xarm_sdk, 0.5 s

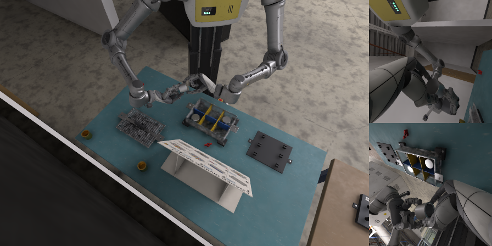R 366 -215 1045, -31 88 36, 0 38 -93, 25, tips 14 20 134, 16 75 135, 7 48 68, -11 47 60. L 367 -181 1064, -2 -93 -36, 71 24 -66, 24, tips 14 -22 134, 16 -78 136, 7 -47 79, -11 -44 70. Base. Camera 1017 -243 1843, -49 3 -87, 11 99 -3
right.set_servo_cartesian([366.3, -215.1, 1045.0, -68.8, -6.7, 17.0])
right.set_gripper_position(206)
right.move_thumb(13.6, 20.4, 134.0)
right.move_index(15.5, 75.1, 135.2)
right.move_middle(7.3, 48.3, 67.8)
right.move_ring(-11.0, 47.1, 60.1)
left.set_servo_cartesian([366.5, -180.9, 1063.5, -118.5, 40.9, 159.2])
left.set_gripper_position(200)
left.move_thumb(13.8, -21.8, 134.1)
left.move_index(16.2, -77.8, 135.6)
left.move_middle(7.1, -47.0, 79.3)
left.move_ring(-10.7, -43.5, 70.4)
base.move(0.0, 0.0, 0.0)

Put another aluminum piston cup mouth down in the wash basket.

right.set_servo_cartesian([366.5, -215.5, 1044.6, -69.1, -7.0, 16.8])
right.set_gripper_position(219)
right.move_thumb(13.6, 19.3, 134.0)
right.move_index(15.2, 75.5, 135.4)
right.move_middle(7.3, 48.1, 67.8)
right.move_ring(-11.0, 47.2, 60.2)
left.set_servo_cartesian([366.5, -180.7, 1063.3, -118.5, 40.9, 159.2])
left.set_gripper_position(70)
left.move_thumb(17.0, -57.6, 122.9)
left.move_index(21.1, -42.6, 122.7)
left.move_middle(7.1, -47.0, 73.7)
left.move_ring(-10.7, -43.5, 64.4)
base.move(0.1, 0.0, 0.0)
